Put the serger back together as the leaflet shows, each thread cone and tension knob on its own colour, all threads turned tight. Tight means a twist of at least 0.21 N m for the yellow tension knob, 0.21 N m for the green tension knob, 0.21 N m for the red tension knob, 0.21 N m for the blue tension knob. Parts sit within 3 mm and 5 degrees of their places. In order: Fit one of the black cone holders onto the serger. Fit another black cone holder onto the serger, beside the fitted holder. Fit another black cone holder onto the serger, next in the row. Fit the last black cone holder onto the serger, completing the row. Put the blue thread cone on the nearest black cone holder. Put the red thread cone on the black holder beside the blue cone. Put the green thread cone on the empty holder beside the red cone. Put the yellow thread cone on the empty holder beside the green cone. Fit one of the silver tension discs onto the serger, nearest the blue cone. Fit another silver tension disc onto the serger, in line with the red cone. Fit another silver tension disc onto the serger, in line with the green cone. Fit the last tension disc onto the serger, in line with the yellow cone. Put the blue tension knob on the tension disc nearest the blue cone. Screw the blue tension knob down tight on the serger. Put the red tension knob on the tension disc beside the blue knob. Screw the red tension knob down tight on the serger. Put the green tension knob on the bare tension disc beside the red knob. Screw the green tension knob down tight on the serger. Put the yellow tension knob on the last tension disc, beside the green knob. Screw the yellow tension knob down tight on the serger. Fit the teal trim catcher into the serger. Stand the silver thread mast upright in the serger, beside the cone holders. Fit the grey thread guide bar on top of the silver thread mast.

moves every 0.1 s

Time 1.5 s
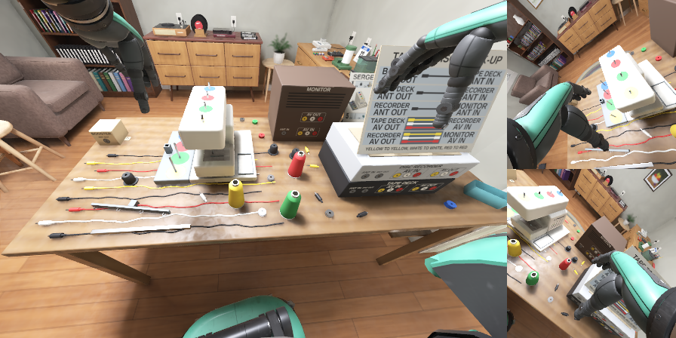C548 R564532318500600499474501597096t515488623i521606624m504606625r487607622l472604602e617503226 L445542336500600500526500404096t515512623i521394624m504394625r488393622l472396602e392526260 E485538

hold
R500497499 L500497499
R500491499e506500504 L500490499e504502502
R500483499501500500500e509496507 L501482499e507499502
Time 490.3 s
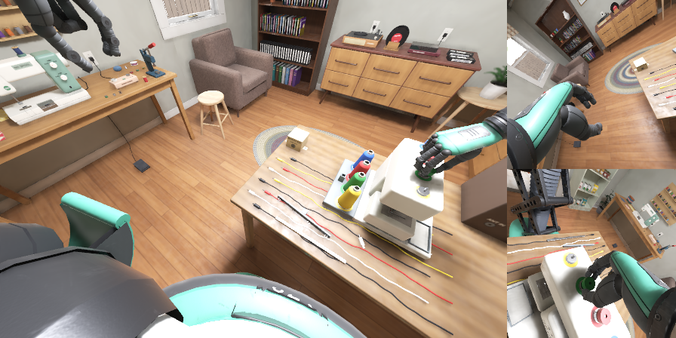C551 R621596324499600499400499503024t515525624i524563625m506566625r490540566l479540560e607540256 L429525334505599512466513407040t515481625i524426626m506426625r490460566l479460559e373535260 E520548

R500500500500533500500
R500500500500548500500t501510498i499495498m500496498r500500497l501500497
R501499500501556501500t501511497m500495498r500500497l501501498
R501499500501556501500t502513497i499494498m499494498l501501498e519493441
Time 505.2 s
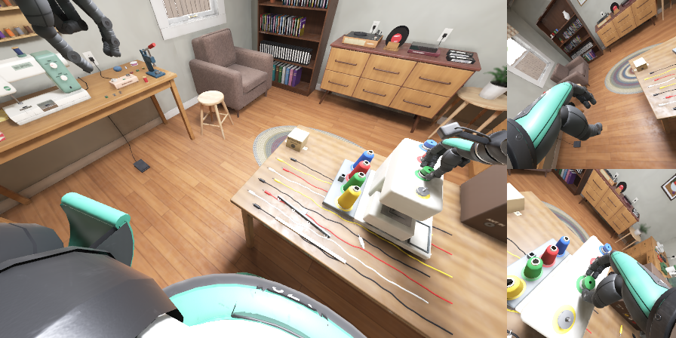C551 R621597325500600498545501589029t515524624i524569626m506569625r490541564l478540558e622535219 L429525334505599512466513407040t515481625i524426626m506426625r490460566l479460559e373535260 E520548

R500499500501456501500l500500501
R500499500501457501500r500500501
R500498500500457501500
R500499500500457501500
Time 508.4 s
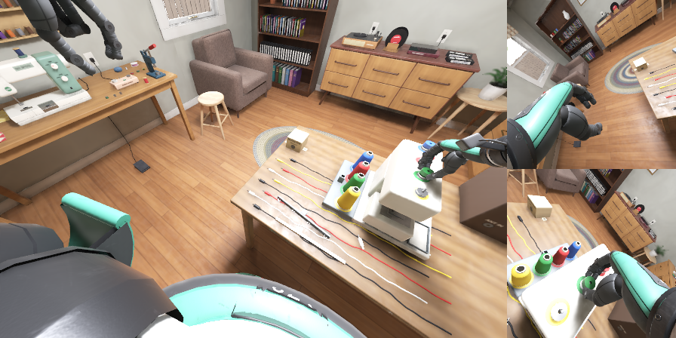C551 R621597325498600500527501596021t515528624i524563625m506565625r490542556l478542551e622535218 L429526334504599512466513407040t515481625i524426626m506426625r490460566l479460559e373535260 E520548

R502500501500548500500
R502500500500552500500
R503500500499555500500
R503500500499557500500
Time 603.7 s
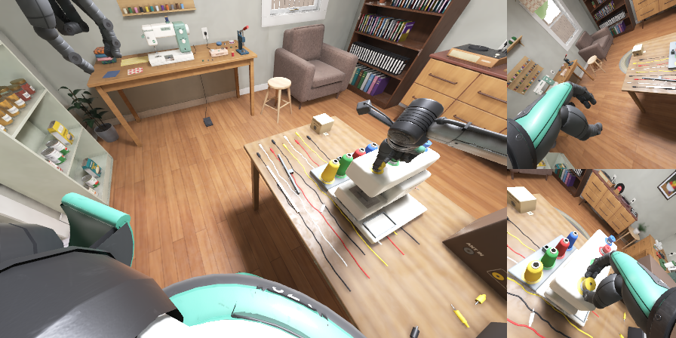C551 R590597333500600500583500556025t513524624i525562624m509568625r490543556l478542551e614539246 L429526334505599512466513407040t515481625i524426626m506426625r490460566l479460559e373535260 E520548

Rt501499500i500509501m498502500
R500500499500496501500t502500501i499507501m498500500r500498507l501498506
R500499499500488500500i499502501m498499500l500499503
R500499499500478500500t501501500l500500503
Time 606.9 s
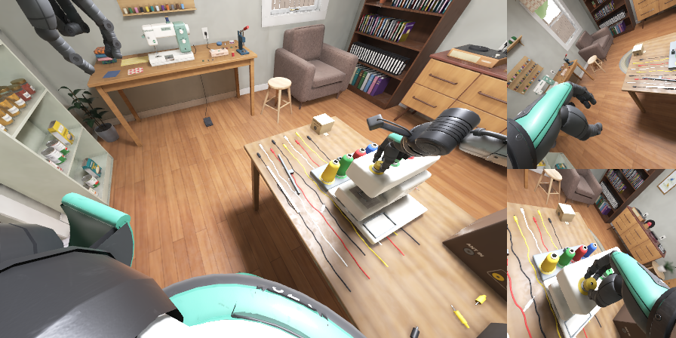C551 R589597332500600501551500586016t503530623i524558625m503565626r490543556l478542551e618537236 L429526334505599512466513407040t515481625i524426626m506426625r490460566l479460559e373535259 E520548

R504497498500513500500t522538482
hold
R503497498t525539481m495476487
hold
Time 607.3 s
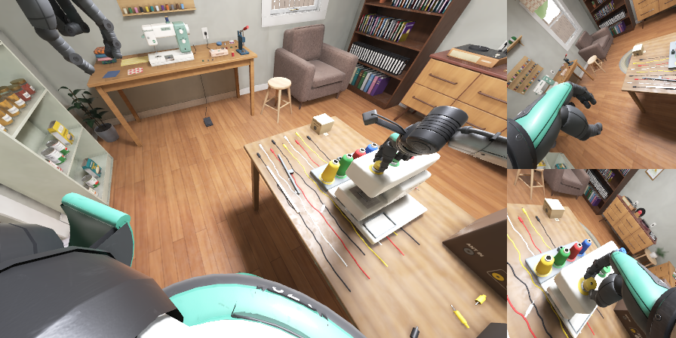C551 R589597332499600501563499578015t502531622i525557625m511565626r490543556l478542551e617538238 L429526334505599512466513407040t515481625i524426626m506426625r490460566l479460559e373535259 E520548

Rt518531489i496488495m494479490
Rt507511498i499496499m497493498
R504497498t495501499i500501500m501500500
Rt496500499i500501500m501500500
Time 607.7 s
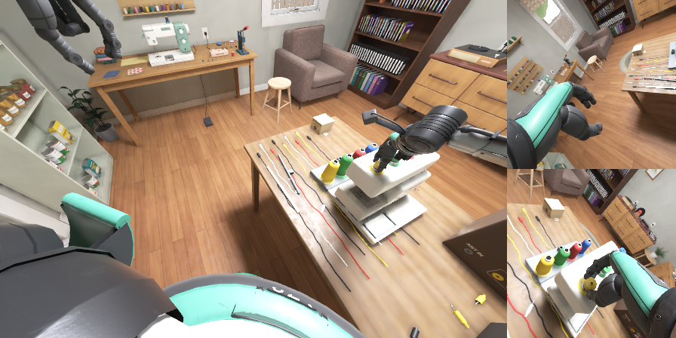C551 R589597333500600501563500578018t505529623i525557625m510567626r490543556l478542551e617538239 L429526334505599512466513407040t515481625i524426626m506426625r490460566l479460559e373535259 E520548

Rt497499499i500502500m501501500
R503499498499501500500t498499499i499501499m501501499
R501501498t502496500i500506499m501504499r500499501l500499501
Rt507491501i498513499m498509499r500500503l500499504
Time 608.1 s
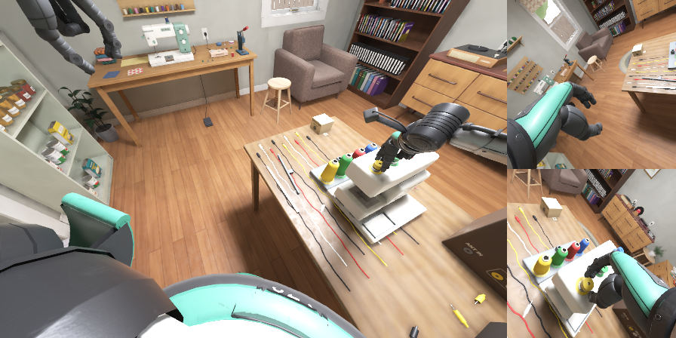C551 R590596333500600501564500577023t501527622i526562625m512568626r490543556l478542551e617538239 L429526334504599512466513407040t515481625i524426626m506426625r490460566l479460559e373535260 E520548

Rt510492502i499515500m497507500r500499504l500499503
Rt509495502i498509501m497503500r500497505l501499505
Rt506499501i499502501m497500500r500497504l501499504
Rt504500500r500498504l500500503
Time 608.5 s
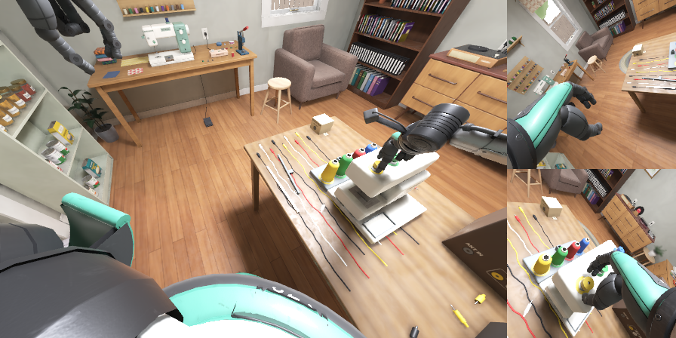C551 R590596332500600500564500577042t512519625i524576625m509575626r490540561l478540556e617538239 L429526334505599512466513407040t515481625i524426626m506426625r490460566l479460559e373535260 E520548

R499499500r500500502l500500502
R499495500r500500502
R500491500
R500485500r500501502l501500501
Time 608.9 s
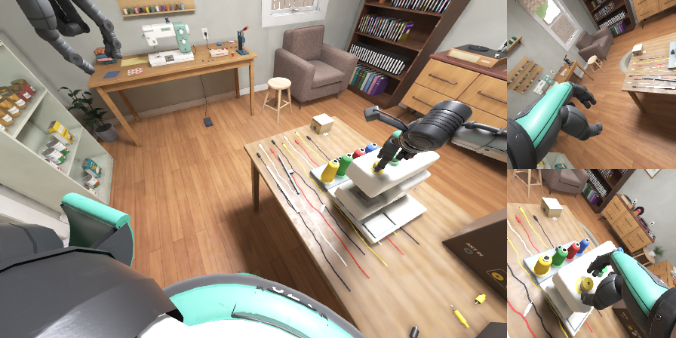C551 R590595332500600500564500577041t515519624i524575626m507575626r490539565l478540559e617537239 L429526334505599512466513407040t515481625i524426626m506426625r490460566l479460559e373535260 E520548

R500482500e500490501
R500483500l500499501
R500488500
R500493500
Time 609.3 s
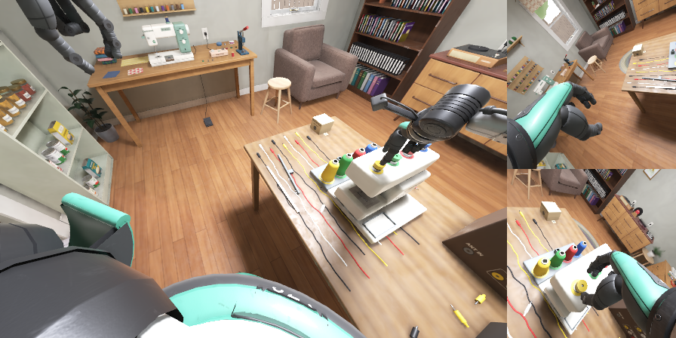C551 R590589332500600500564500577041t515519624i524575626m507575626r490540566l479539560e617534239 L429526334505599512466513407040t515481625i524426626m506426625r490460566l479460559e373535260 E520548

hold
hold
hold
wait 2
R500494499t500505500i500494500m500494500
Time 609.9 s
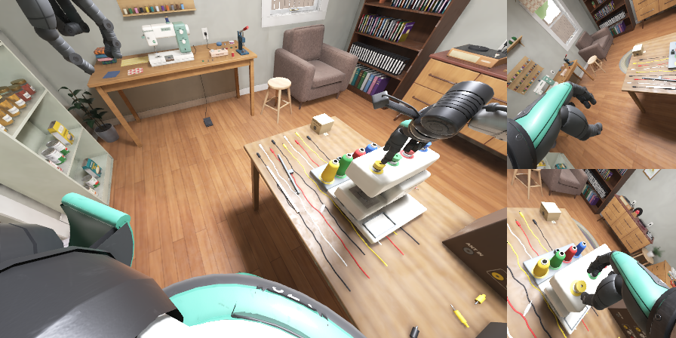C551 R590587332500600500564500577041t515519624i524574626m507575626r490540566l478539560e617534239 L429526334505599512466513407040t515481625i524426626m506426625r490460566l479460559e373535260 E520548

R500485499
R500474500i500494500m500494500
R499467500t500501500i500499500m500499500
R499463500t501508499i500495499m499496499r500500499l501501499
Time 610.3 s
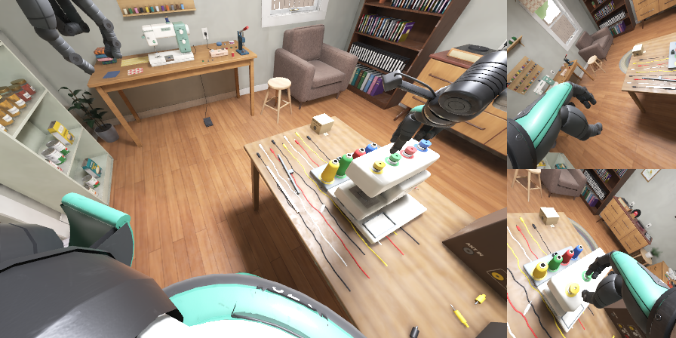C551 R590576332500600500564500577030t515524624i524568626m507569626r490540566l478539560e617531239 L429526334504599512466513407040t515481625i524426626m506426625r490460566l479460559e373535260 E520548

R500464499t500501500i500499500m500499500r500500499l501500500
R500471500t500504499i500497499m500497499
R500480500t500499500i500501500m500501500r500500501e499490501
R500490500i500501500
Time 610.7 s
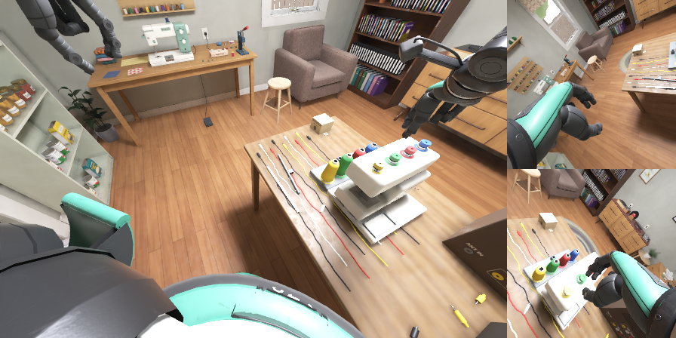C551 R590565332500600500564500577024t515527624i524566625m506567625r490540566l479539560e617527239 L429526334504599512466513407040t515481625i524426626m506426625r490460566l479460559e373535260 E520548

hold
hold
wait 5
B498500495
B492500482
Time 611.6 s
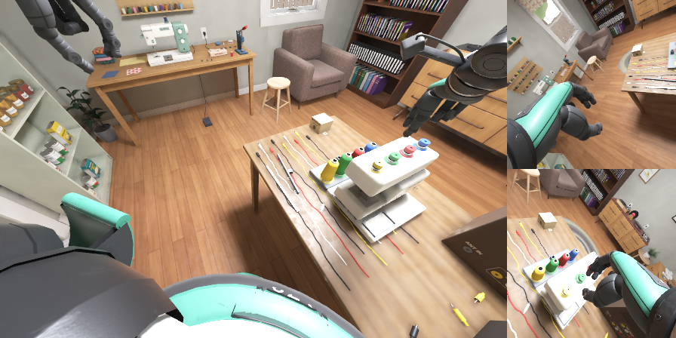C551 R590565332500600500564500577025t515527624i524567625m506568625r490540566l479539560e617526240 L429526334505599512466513407040t515481625i524426626m506426625r490460566l479460559e373535259 E520548

B484499464
R500499496 B477499449
B473499441
B472499440
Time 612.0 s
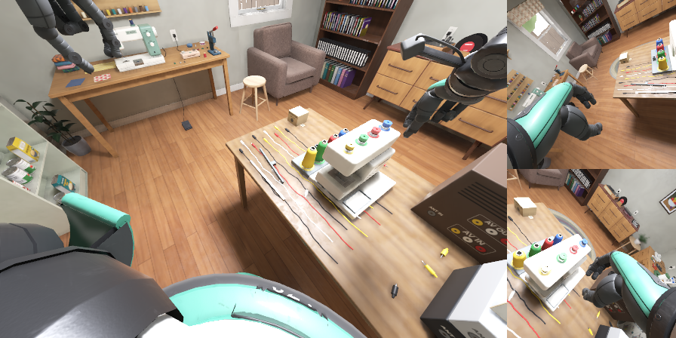C551 R590565332500600500564500577025t515527624i524567625m506568625r490540566l479539560e617526239 L429525334504599512466513407040t515481625i524426626m506426625r490460566l479460559e373535260 E520548

B476498445
B482499458
B490500476
hold
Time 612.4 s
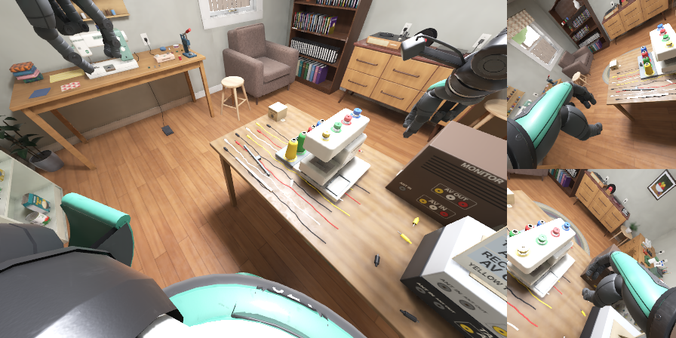C551 R590565332500600501564500577025t515527624i524567625m506568625r490540566l479539560e617526240 L429525334504599513466513407040t515481625i524426626m506426625r490460566l479460559e373535260 E520548

hold
hold
hold
hold
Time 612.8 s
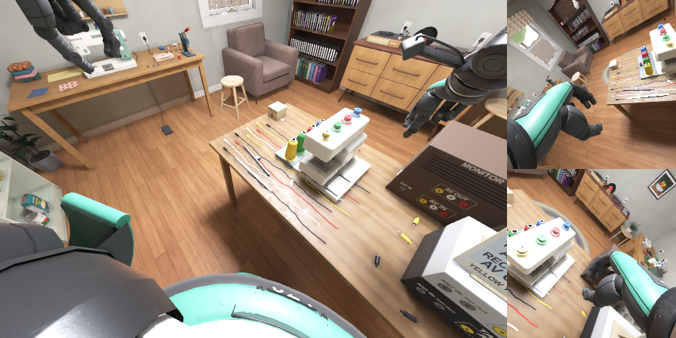C551 R590565332500600500564500577025t515527624i524567625m506568625r490540566l479539560e617526239 L429525334504599512466513407040t515481625i524426626m506426625r490460566l479460559e373535260 E520548

hold
hold
hold
hold
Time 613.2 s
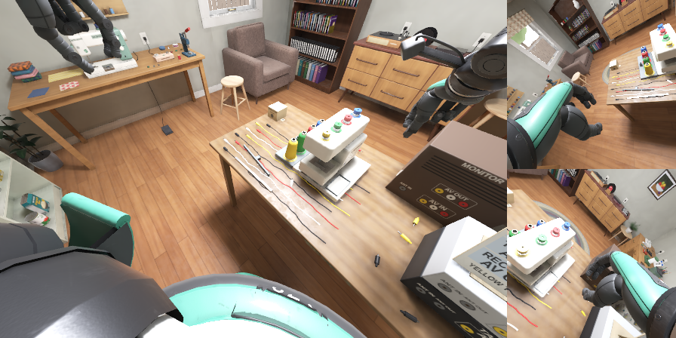C551 R590565332500600500564500577025t515527624i524567625m506568625r490540566l479539560e617526239 L429525334505599512466513407040t515481625i524426626m506426625r490460566l479460559e373535260 E520548

hold
R504500492500501500500
R509500483500503500500
R516500471500505500500
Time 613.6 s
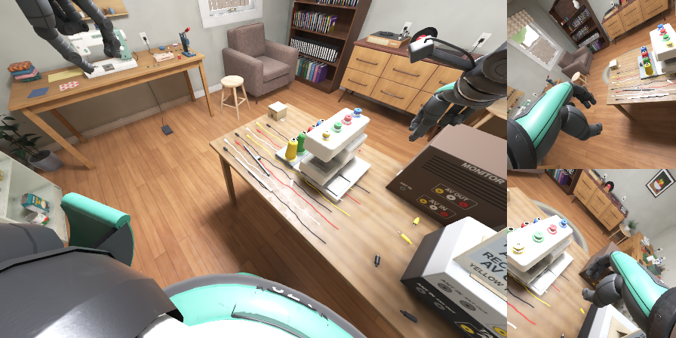C551 R592565328500600500566500575025t515527624i524567625m506568625r490540566l479539560e618526236 L429525334505599512466513407040t515481625i524426626m506426625r490460566l479460559e373535260 E520548

R522500461500506500500
R526500454500507500500
R527500451500508500500
R528500450499508500500
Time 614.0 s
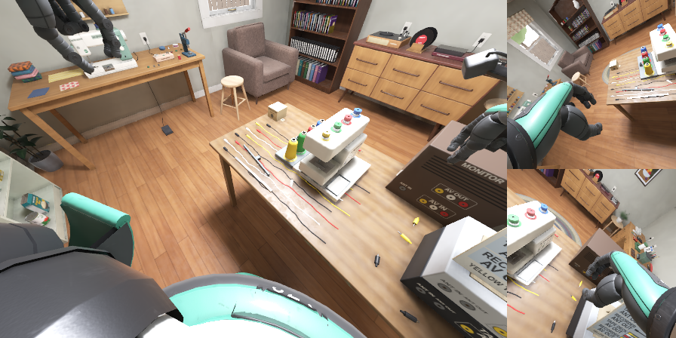C551 R603565308500600501574499568025t515527624i524567625m506568625r490540566l479539560e622528217 L429525334505599512466513407040t515481625i524426626m506426625r490460566l479460559e373535260 E520548

R528500450499508501500
R527500450499508501500
R527500450499509500500
R528500450499509500500
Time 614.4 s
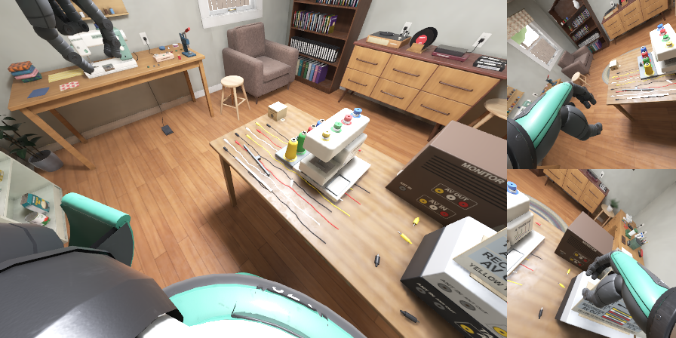C551 R613565290500600501581500559025t515527624i524567625m506568625r490540566l479539560e621531194 L429525334505599512466513407040t515481625i524426626m506426625r490460566l479460559e373535260 E520548

R528500450499508500500
R528500450499508500500e479509449
R527500450500508500500e475513453
R527500451500508500500
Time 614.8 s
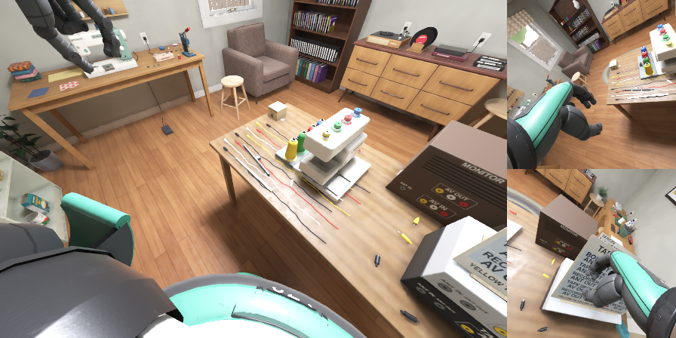C551 R626565266500600501588499548025t515527624i524567625m506568625r490540566l479539560e611535172 L429525334505599512466513407040t515481625i524426626m506426625r490460566l479460559e373535260 E520548

R527500451499508500500
R528501450499508500500
R528500450500508500500
R527500450500509500500e468509473
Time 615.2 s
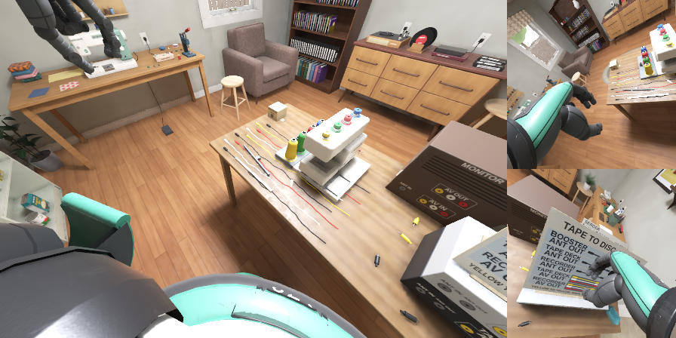C551 R638565245500600501593500537025t515527624i524567625m506568625r490540566l479539560e597538156 L429525334505599512466513407040t515481625i524426626m506426625r490460566l479460559e373535260 E520548

R527500451499509500500e471510478
R527501451499508500500e472508482
R528501451499508500500e475506485
R528500451500508500500
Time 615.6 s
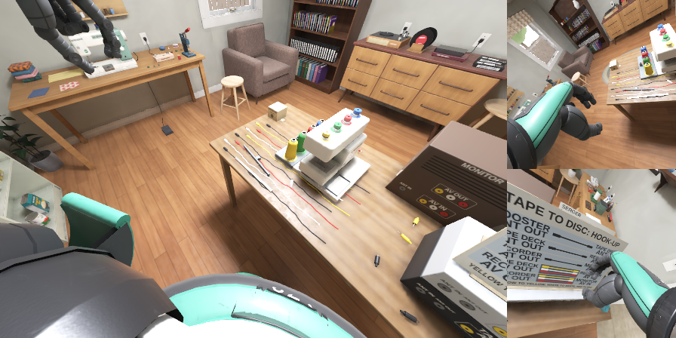C551 R648566227500600500596500527025t515527624i524567625m506568625r490540566l479539560e585542148 L429526334505599512466513407040t515481625i524426626m506426625r490460566l479460559e373535260 E520548

R527500450500508500500
R527500450500508500500
R527501451500509500500e488502495
R526503453499508500500e490504496
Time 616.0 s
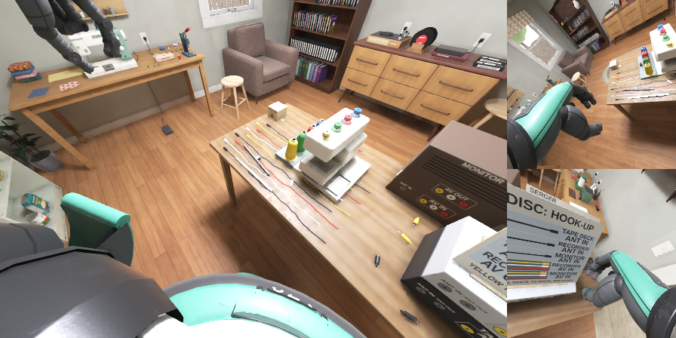C551 R660565206499600501599500515025t515527624i524567625m506568625r490540566l479539560e578543145 L429525334505599512466513407040t515481625i524426626m506426625r490460566l479460559e373535260 E520548

R525508455499508500500e493505498
R522519461500507500500
R518527468500505499500
R512526478499503499500
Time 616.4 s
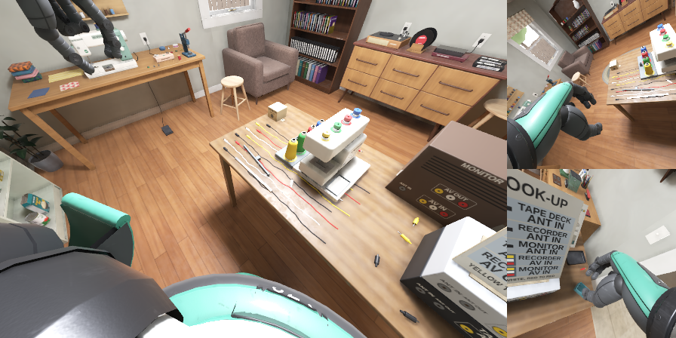C551 R669573189499600501600501506025t515527624i524567625m506568625r490540566l479539560e575545144 L429526334504599512466513407040t515481625i524426626m506426625r490460566l479460559e373535260 E520548

R507519488499502499500e498513502
R504514494500502500500e501531508
R504512496e500513503
R503509497e497467491
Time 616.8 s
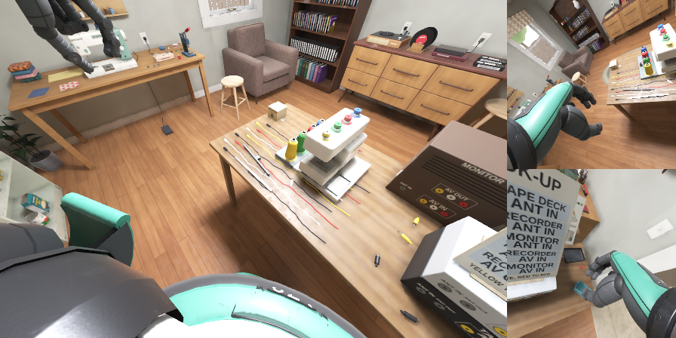C551 R672579185500600501600500503025t515527624i524567625m506568625r490540566l479539560e574552145 L429525334505599512466513407040t515481625i524426626m506426625r490460566l479460559e373535260 E520548

R501505497e496457490
Re498478496
hold
hold
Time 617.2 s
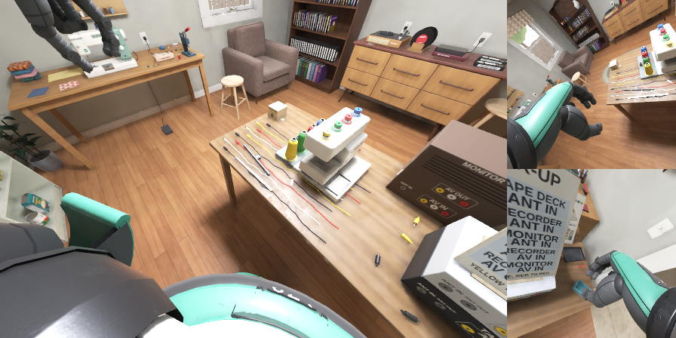C551 R672580184499600500600501503025t515527624i524567625m506568625r490540566l479539560e573540142 L429525334505599512466513407040t515481625i524426626m506426625r490460566l479460559e373535260 E520548

hold
hold
R503508497500501500500
R505517492500502500500e500491499
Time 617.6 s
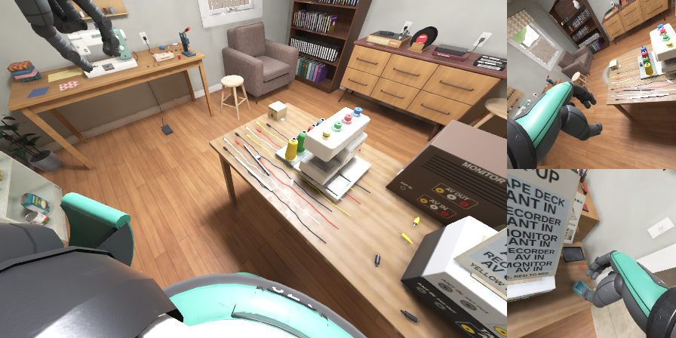C551 R673583183499600500600501502025t515527624i524567625m506568625r490540566l479539560e573540143 L429525334505599512466513407040t515481625i524426626m506426625r490460566l479460559e373535260 E520548

R507529486500503500500e500492499
R510539481499503499500
R512547478500503499500
R513550477500504500500e509507504
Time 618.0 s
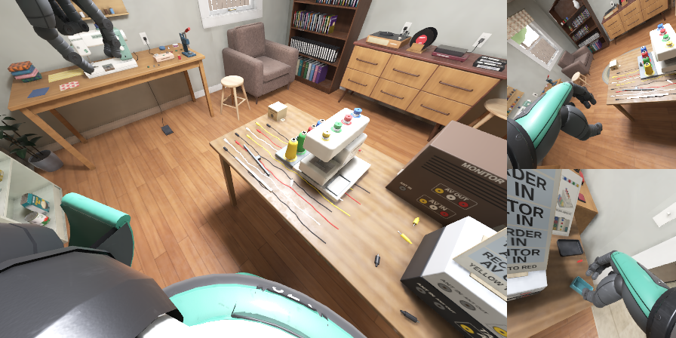C551 R677600175500600500600500498026t515527624i524567625m506568625r490540566l479539560e574541143 L429525334505599512466513407040t515481625i524426626m506426625r490460566l479460559e373535260 E520548

R513551477500504500500e514494505
R513550477500504499500e522487508
R513550476499504499500e522495510
R513550476499504499500
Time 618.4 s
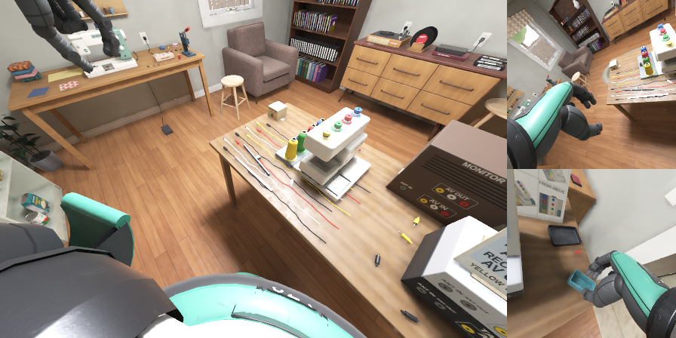C551 R682621165499600500600501492026t515527624i524567625m506568625r490540566l479539560e582538146 L429525334505599512466513407040t515481625i524426626m506426625r490460566l479460559e373535260 E520548

R513548477500504499500
R511544479500504499500
R509533484
R506522490499502499500e508519509
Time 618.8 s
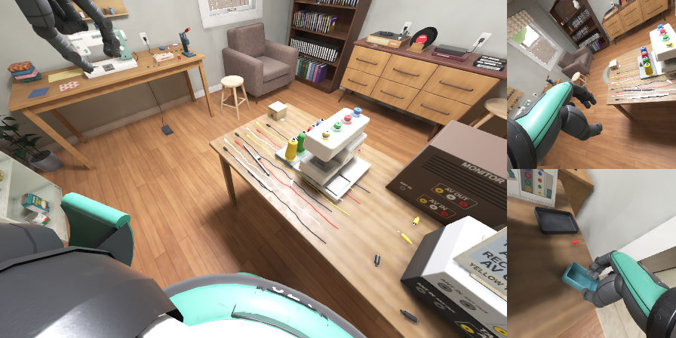C551 R686638157500600500599500488026t515527624i524567625m506568625r490540566l479539560e589546152 L429525334505599512466513407040t515481625i524426626m506426625r490460566l479460559e373535260 E520548

R503511495e501514504
hold
hold
hold
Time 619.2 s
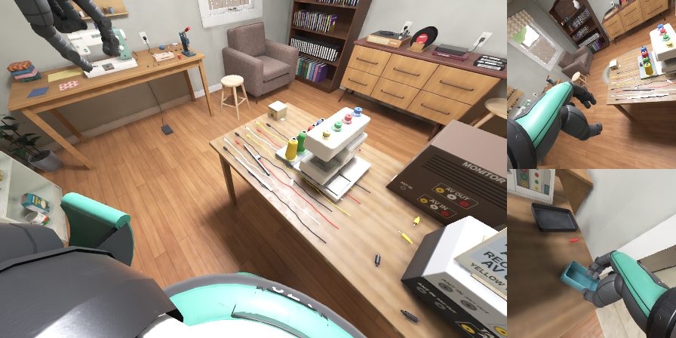C551 R687639156501600499599499487026t515527624i524567625m506568625r490540566l479539560e590549152 L429525334505599512466513407040t515481625i524426626m506426625r490460566l479460559e373535260 E520548

R501505500501500500500
R501511500
R501517501501499500500
R500519501t500501500i500498500m500498500
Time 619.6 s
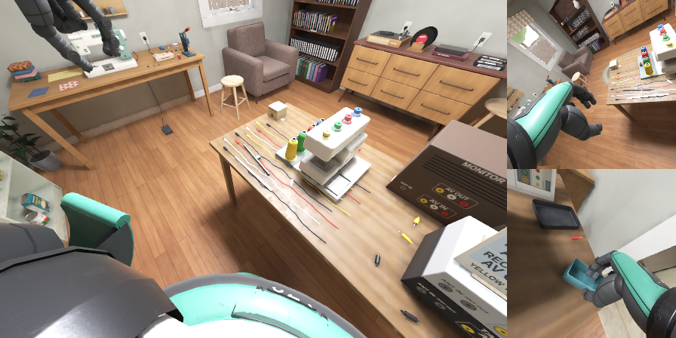C551 R687645156500600501599500487026t515527624i524567625m506568625r490540566l479539560e591552154 L429525334505599512466513407040t515481625i524426626m506426625r490460566l479460559e373534260 E520548

R500517501t500503500i500499500r500500499
R500514500t501516496i499493498m500493497r500500497l500501498
R500509500t500500501i500501500m500499500r500500499l500501500
R500505500t501510497i499494498m500494498r500500499l500500499e499508503
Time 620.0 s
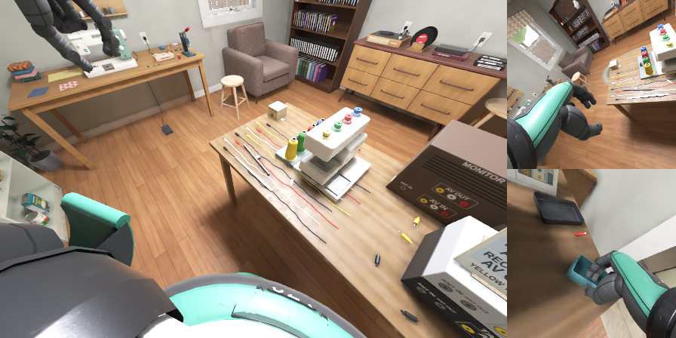C551 R687650157500600501599500487012t516536622i523563624m506563623r490540565l479539559e592556157 L429525334505599512466513407040t515481625i524426626m506426625r490460566l479460559e373535260 E520548

R500502499t499493502i501502501m500502502r500500501l500500501
Rt500504499i500498500m500499500l500500499
Rt499493502i501503502m500503502r500500501l500500501
hold
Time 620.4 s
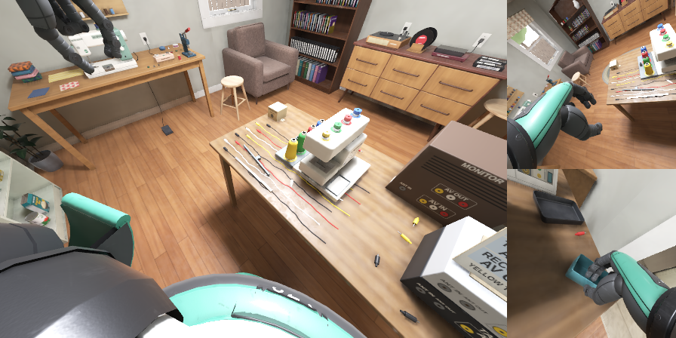C551 R687651156501600501599500487016t515533624i524564625m506563625r490540566l479539559e592558157 L429526334504599512466513407040t515481625i524426626m506426625r490460566l479460559e373535260 E520548

Rt500498501i500500501m500499500
Rt500504501i500494500m500495500
Rt500505500
Rt500505500i500493499m500495500
